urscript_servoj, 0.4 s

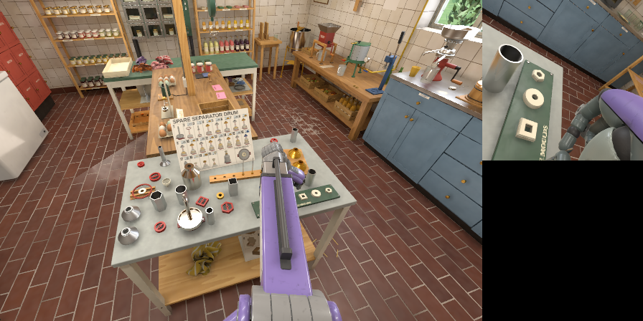R joints 38 87 50 -37 -89 93, 404 -423 118, 0 0 -100, -64 -77 0, 0, tips 18 39 103, 20 54 103, 7 33 72, -8 29 66, -17 31 58. Torso joints 686. Base. Camera 24 122 833, 61 -43 -67, -57 -82 0
servoj([0.6717, 1.5186, 0.050, -0.6440, -1.5477, 1.6179])
rq_move(255)
set_thumb([0.018, 0.039, 0.103])
set_index([0.020, 0.054, 0.103])
set_middle([0.007, 0.033, 0.072])
set_ring([-0.008, 0.029, 0.066])
set_little([-0.017, 0.031, 0.058])
set_torso([0.686])
set_base([0.000, 0.000, 0.0000])

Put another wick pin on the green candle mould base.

servoj([0.6716, 1.5072, 0.050, -0.6440, -1.5375, 1.6255])
set_thumb([0.019, 0.043, 0.101])
set_index([0.020, 0.051, 0.101])
set_ring([-0.008, 0.029, 0.064])
set_little([-0.016, 0.031, 0.060])
